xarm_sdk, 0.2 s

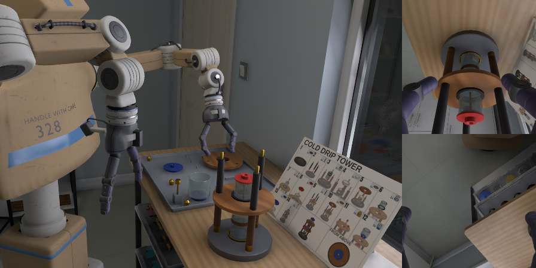R 365 -183 320, 0 0 -100, 0 100 0, 126, tips 0 -74 146, 0 74 147. L 460 310 241, 26 -32 -91, 75 66 -2, 73, tips 0 45 146, 0 -44 147. Base. Camera 694 -810 687, -25 91 -33, 96 27 5
right.set_servo_cartesian([365.4, -182.8, 319.6, -180.0, -0.1, 180.0])
right.set_gripper_position(850)
right.move_thumb(0.0, -74.4, 146.1)
right.move_index(0.0, 73.7, 146.7)
left.set_servo_cartesian([459.9, 309.6, 240.5, -178.8, 24.5, 131.9])
left.set_gripper_position(489)
left.move_thumb(0.0, 45.0, 145.7)
left.move_index(0.0, -44.1, 146.5)
base.move(0.0, 0.0, 0.0)

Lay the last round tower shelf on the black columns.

right.set_servo_cartesian([365.3, -182.5, 319.7, -180.0, -0.1, 180.0])
right.move_index(0.0, 73.6, 146.8)
left.set_servo_cartesian([446.5, 360.2, 222.4, -179.2, 24.1, 142.9])
left.set_gripper_position(498)
left.move_thumb(0.0, 45.7, 145.7)
left.move_index(0.0, -44.7, 146.3)
